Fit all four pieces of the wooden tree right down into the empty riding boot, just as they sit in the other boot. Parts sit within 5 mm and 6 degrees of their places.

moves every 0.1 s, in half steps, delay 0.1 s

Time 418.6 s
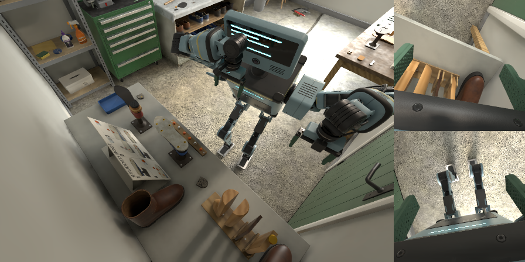C555 R536652412499600500420500559110e482628460 L602656331500600500580499441110e666623368

hold
R479500508
R448500521
R427500529
R421500531e457522549
R442502523e471514539
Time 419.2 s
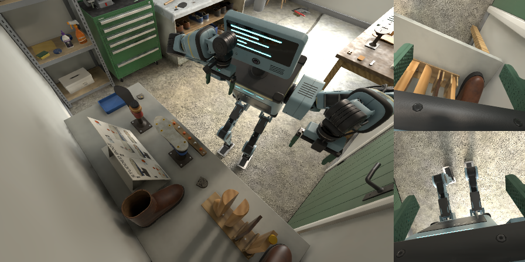C555 R524652417500600499419500559110e476631465 L602656331500600500580499441110e666623368

R476502511
hold
hold
hold
R500496500 L500496500
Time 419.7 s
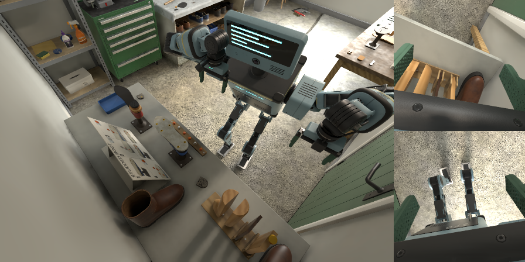C555 R518653419500600500419500559110e472633470 L602656331500600500580499441110e666623368

R500488500e498502487 L501488502e501486504
R501478502e498494487 L501478502e500474507
R503468500e502476496 L500468500e500464507
R501460502e505462504 L500460500e499458508
R500452500498500501500e508454504 L500452500498500501500e497452510
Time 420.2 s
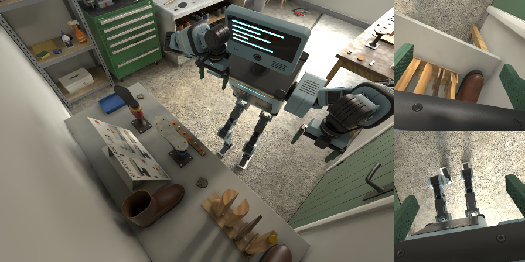C555 R519646419500600499419500559110e472631469 L602650332500600500580499441110e665618369

R500446500e511452504 L500444500e496450511
R500450500e510454503 L501450502e496454508
R500458500e506458505 L501458502e498458507
R500462500e506460505 L500462500e499460506
R501460502e505460504 L500460500e496458505
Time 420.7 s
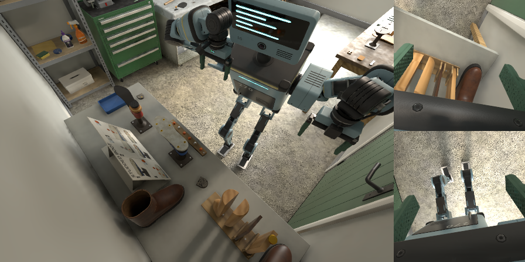C555 R519632419499600499419500559110e474616470 L602636332500600499580499441110e664603372

R501460502e505460504 L500460500e499458506
R500458500e506458505 L500456500e499456506
R500454500498500501500e506456505 L500454500498500501500e499454508
R501456502e506456505 L501456502e500454507
R501458502e506458505 L501458502e500454507
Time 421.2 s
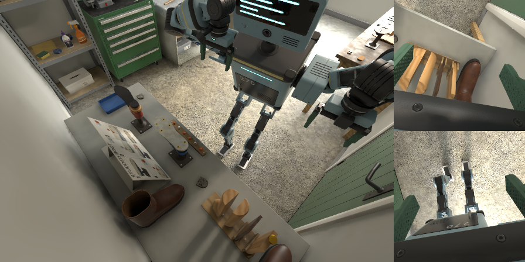C555 R519621419499600498419500559110e476607471 L602625332499600498580499441110e664593374

R500456500e508456507 L500456500e499452508
R500456500e508456507 L500456500e499452508
R501458502e508456507 L501458502e499452508
R501458502e509456508 L501456502e498450511
R501458502e512456509 L501456502e498450511
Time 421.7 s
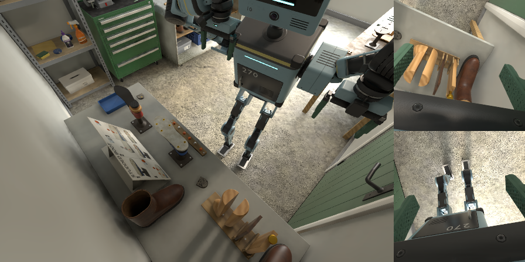C555 R519609420499600498419500559110e478595473 L603613332499600498580499441110e663580376

R500458500e513456510 L500458500e497452512
R500460500e514458512 L498462501e496454511
R500466500e516462511 L497466500e494456512
R499470498e518462514 L498470497e491458512
R496482495502500499500e516468515 L496482495e489468508
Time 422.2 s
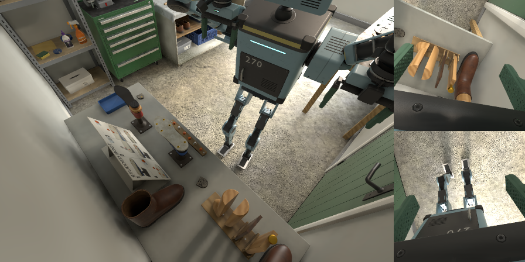C555 R519598420499600498419500559110e481583476 L603601332499600498580499441110e662567379

R495494494e512484509 L496496495502500499500e487484502
R494504495502500499500 L495508494503500498500
R496504495
L500496500
hold
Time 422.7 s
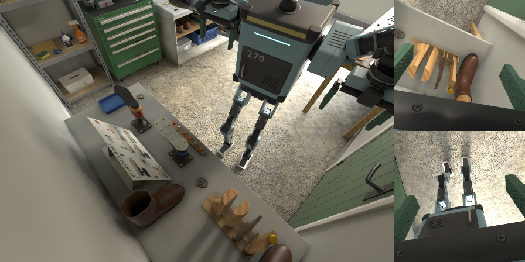C555 R518598418500600500419500559110e483580478 L601602331501600500580499441110e659563379

hold
hold
B504497499
B512492496
R496498501 B520487494
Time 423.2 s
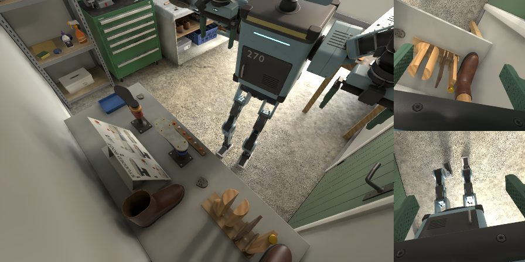C555 R518597418499600499420500559110e483580478 L601601331500600500580500440110e658563379

B528483492
B534478490
B540474488
B545471486
B550468485
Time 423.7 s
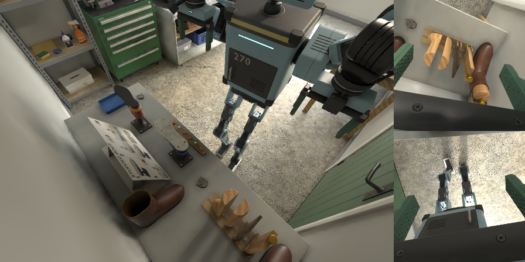C555 R495597414499600499422500562110e465580475 L575601324500600500578499437110e637563371

B554465484
B556463483
B557463482
B557462482
B556463483
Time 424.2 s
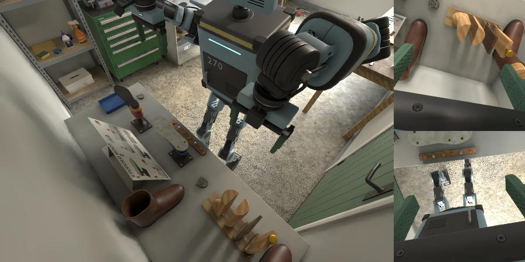C555 R457597409499600499426500567110e432580472 L531601313501600500574499433110e598563357

B555464484
B553466484
B549468485
B544472487
B538476489
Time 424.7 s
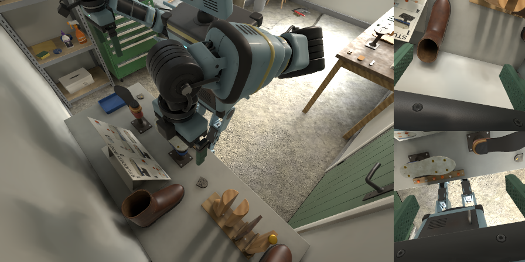C555 R420598406500600499430500572110e399579470 L488601306501600500570499428110e557563345

B532479490
B525483492
B518488494
B510494497
hold
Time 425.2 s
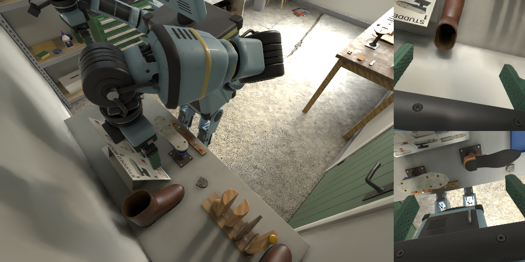C555 R401598406500600499432500574110e380579471 L466601304501600500567499426110e533563340

hold
hold
hold
hold
hold
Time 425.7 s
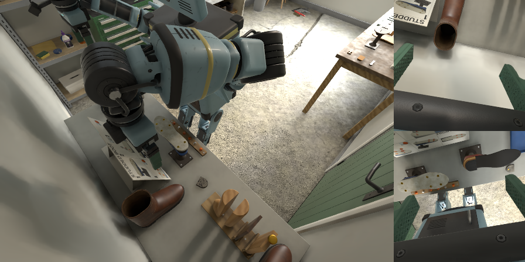C555 R403597406499600499432500574110e380579471 L468601304500600500567499426110e534563340

hold
hold
hold
L501502499
R499502499 L504502496497498500500
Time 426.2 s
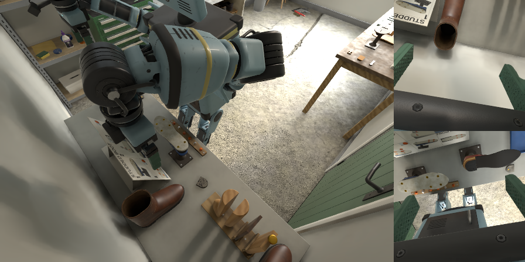C555 R403597406499600499432500574110e380579471 L468601304500600500567499426110e533563340

L508498494494496500500
L515496492493494499500
L519498488490492499500
L522498485487492499500
L526498483487490499500
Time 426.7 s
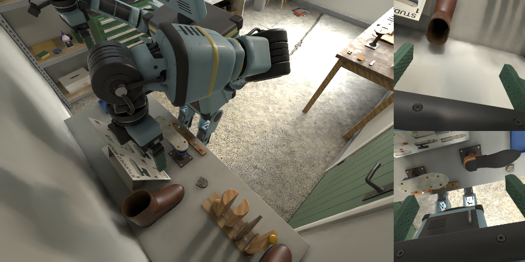C555 R403597406499600499432500574110e380579470 L471601302501600493571494430110e536562341

L529496483486488501500
L534496480482488502500
L536496479479488502500
L539496478477486501500
L540496477476486503500
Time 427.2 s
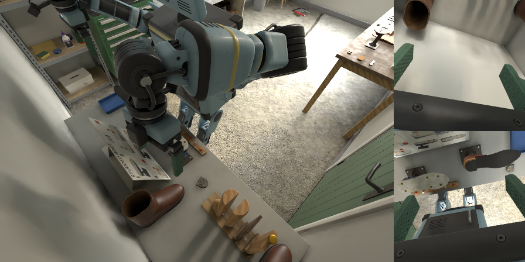C555 R403597406499600499432500574110e380579470 L480600296502597476578484440110e545561343

L541496478476486505500e551508506
L541496478473486508500
L540496480472488510500
L537496483472488510500
L533496484469490513500
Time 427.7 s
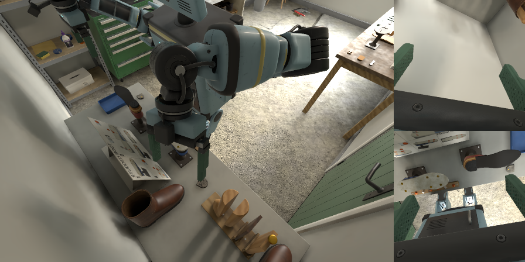C555 R403597406499600499432500574110e380579471 L492599290500587451587476457110e562564346

L529494486468492517500
L523492486467496521500
L515488487466498523500e557528514
L506484487464502527500e553528516
R499500501 L495476487463508531500e553534513
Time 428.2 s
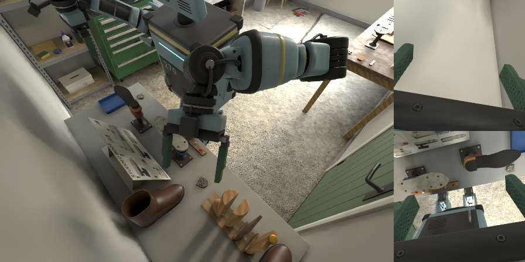C555 R403598406499600499432500574110e380580470 L497596287486566426593483467110e578571350

L488466486461512534500e549538509
L482460487461516534500e543540507
L477454490462522533500e538538505
L474450493463526531500e534538504
L473448500463528529500e531536504
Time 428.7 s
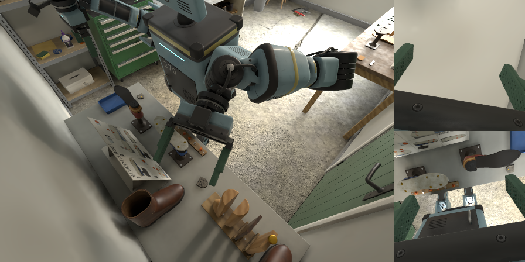C555 R403597406499600499432500574110e380580471 L492586284459531414590496456110e587579352

L472454507463532523500e526538502
L471456517463536517500e526538502
L470464527464538513500e521538500
L471476538466540510500e520538499
L471492547469542504500e515538498
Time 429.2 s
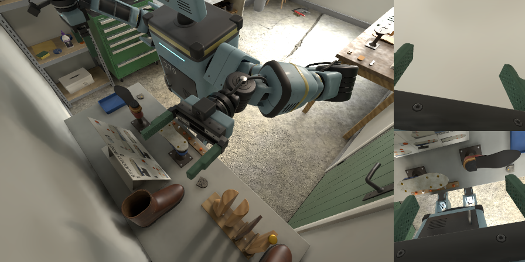C555 R403598406499600499432500574110e380580470 L483575290427492432569490428110e595591352

L470504557469544499500e515538498
L469524564471544490500e511538494
L471538571472546486500e510538492
L474554573474546481500
L478574572478544474500
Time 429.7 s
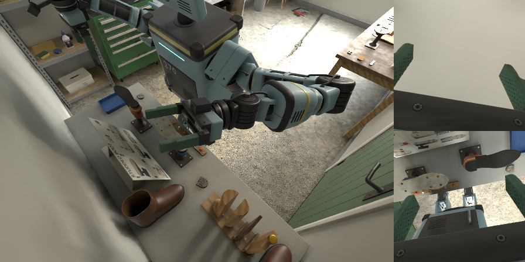C555 R403597406499600499432500574110e380579471 L476580306407486467536466413110e598599352

L485586573479544470500e505534494
L492596571480542466500e501536490
L499608564481538461500e499534489
L505614556481534458500e497528489
L515622549482532454500e495528487
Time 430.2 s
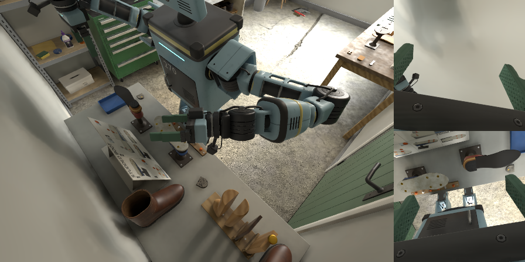C555 R403597406499600499432500574110e380579471 L473606324401514505488446417110e599609349

L524622539482528451500e492526488
L532618527482524451500e492524488
L539618517484520450500e491522486
L546610506482518448500e489520485
L552604496481514447500e488518484
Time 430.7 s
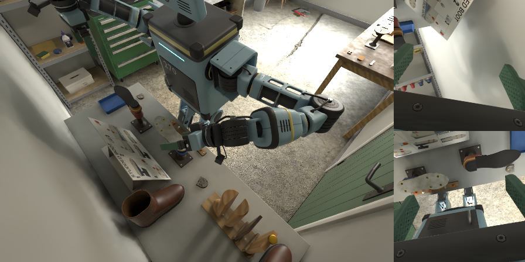C555 R403597406499600499432500574110e380579471 L481639333421558521445450433110e598616346

L557596487479510449500e487520485
L559584480479506451500e490514488
L561576475479502451500e488514486
L561562469478500453500e488512486
L558550466478498456500e487510485
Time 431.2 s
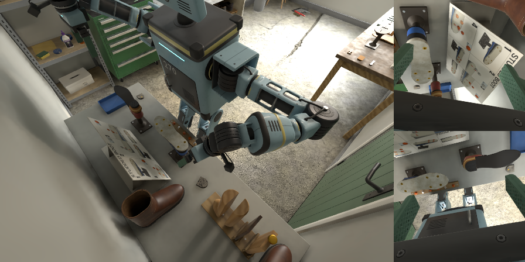C555 R403597406499600499432500574110e380579471 L499664327461592509421472446110e594621342

L558542463478496459500e488510486
L555530463478496461500e490508488
L552520464479494464500e490504488
L548514465479492467500e491502489
L545508465479492470500e492502490
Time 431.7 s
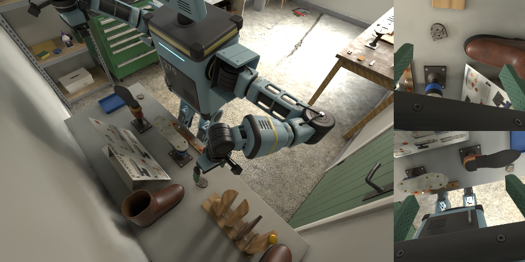C555 R403597406499600499432500574110e380580471 L513671318493599491417489445110e592622340

L542504468479492473500e492502490
L537498471481492477500e492502490
L531494474482492478500e493502493
L527494479485494481500e493502493
L523492481487494485500e494502495
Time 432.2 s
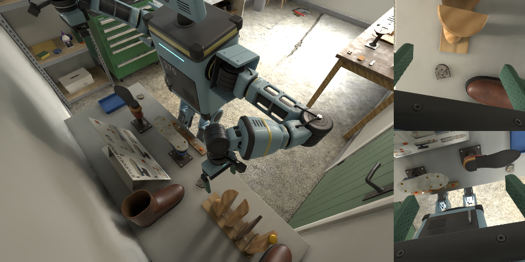C555 R403598406499600499432500574110e380580470 L523671310517595474420498440110e590623338

L520492483488494486500e494500497
L516494488491496489500e494500497
L511494491491496492500e496500499
L508496494494496495500e497500500
L506498497497498497500e499500501
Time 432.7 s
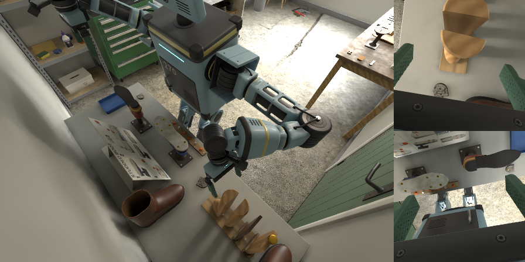C555 R403597406499600499432500574110e380580470 L527669306528590466423500437110e589623337

L503500497499500499500e499500501
Le501500501
L500500500
hold
hold
hold
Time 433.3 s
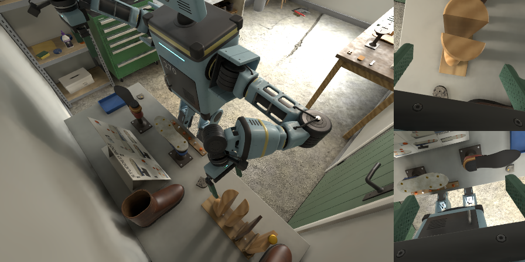C555 R403598406499600499432500574110e380580471 L528669306529589465423500436110e589623337

L500500503
hold
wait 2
L506530484
L513560468500502500500
L517568467
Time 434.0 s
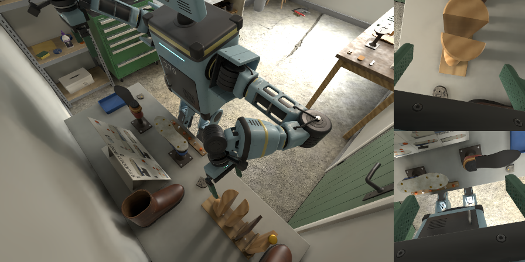C555 R403597406499600499432500574110e380579471 L528671305529589465423500436110e589623337

L517562472
L517558475
L517552478500500500460
L511534485500500500460
L504514496500500500460
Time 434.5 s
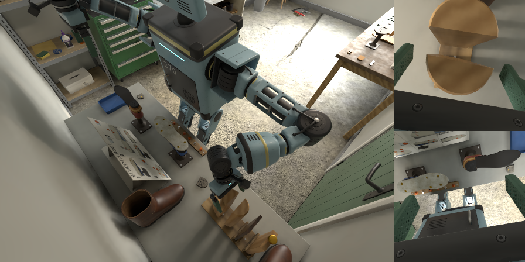C555 R403597406499600499432500574110e380580471 L533688297529589465422500437108e590624338

L499502499500500500460
L500498500500500500460
L500498500500500500490
L500500500500500500490
L499498501500500500490
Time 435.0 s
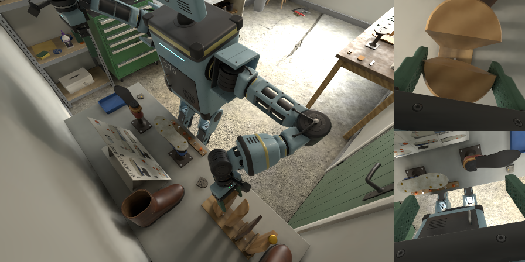C555 R403597406499600499432500574110e380580471 L534690296529589465422501437077e590624338

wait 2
L500500500
hold
L500494500
L500472500500502500500
L497446500500506500500e513504509
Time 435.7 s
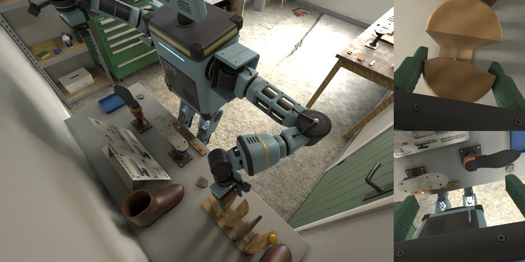C555 R403597406499600499432500574110e380580471 L534690296529589465422501437077e590624338

L494422500499518501500e519508515
L490406499499530501500
L471408496499534501500
L455426496500536500500
L439436493499536501500
